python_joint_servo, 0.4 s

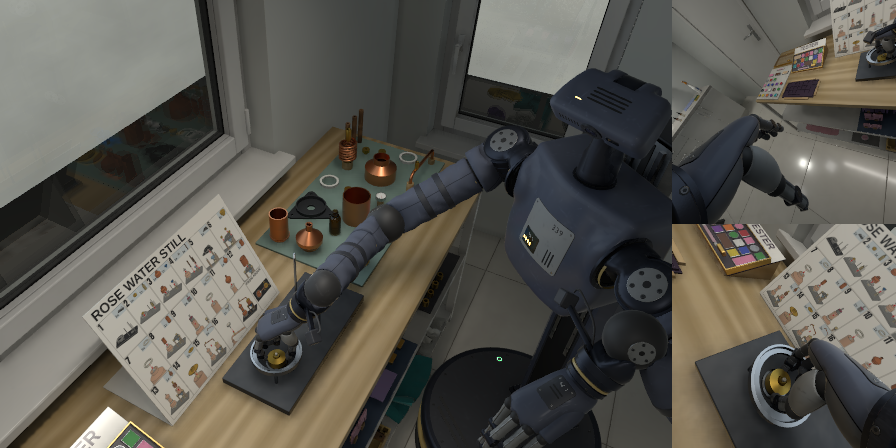R joints 56 10 -52 72 17 -85 60, 679 -77 45, -1 3 -100, 95 -30 -2, 21, tips 14 22 124, 16 71 125, 6 45 63, -10 43 56, -22 42 51. L joints 50 78 -10 128 83 -99 40, 410 351 312, 0 0 -100, -100 0 0, 96, tips 15 12 123, 21 -106 124, 4 -106 125, -13 -107 122, -28 -104 102. Torso joints 590. Base. Camera 810 645 1077, -26 -70 -66, -94 33 2
right.servo_j([0.981, 0.177, -0.904, 1.255, 0.288, -1.487, 1.047])
right.gripper.move(0.021)
right.move_thumb(0.014, 0.022, 0.124)
right.move_index(0.016, 0.071, 0.125)
right.move_middle(0.006, 0.045, 0.063)
right.move_ring(-0.010, 0.043, 0.056)
right.move_little(-0.022, 0.042, 0.051)
left.servo_j([0.874, 1.365, -0.181, 2.235, 1.445, -1.737, 0.701])
left.gripper.move(0.096)
left.move_thumb(0.015, 0.012, 0.123)
left.move_index(0.021, -0.106, 0.124)
left.move_middle(0.004, -0.106, 0.125)
left.move_ring(-0.013, -0.107, 0.122)
left.move_little(-0.028, -0.104, 0.102)
torso.move(0.590)
base.move(0.000, 0.000, 0.000)

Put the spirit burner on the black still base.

right.servo_j([0.971, 0.179, -0.906, 1.253, 0.283, -1.477, 1.050])
right.gripper.move(0.006)
right.move_thumb(0.015, 0.035, 0.121)
right.move_index(0.017, 0.057, 0.122)
right.move_middle(0.006, 0.045, 0.062)
right.move_ring(-0.011, 0.042, 0.056)
right.move_little(-0.021, 0.041, 0.052)
